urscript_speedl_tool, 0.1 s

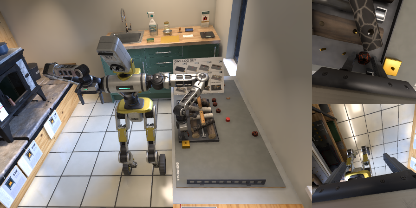R -444 697 1001, 0 100 0, -100 0 5, 110. L 115 1007 990, 20 98 -1, -5 0 -100, 47. Base. Camera 1037, -5 60 80, 100 9 0

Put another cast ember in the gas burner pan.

speedl(in_tool([0.000, 0.000, 0.000, 0.00, 0.00, 0.00]), a=5) # right
rq_move(0) # right
speedl(in_tool([0.012, 0.004, -0.100, 0.00, 0.00, 0.00]), a=5) # left
rq_move(147) # left
set_base([0.000, 0.000, 0.00])
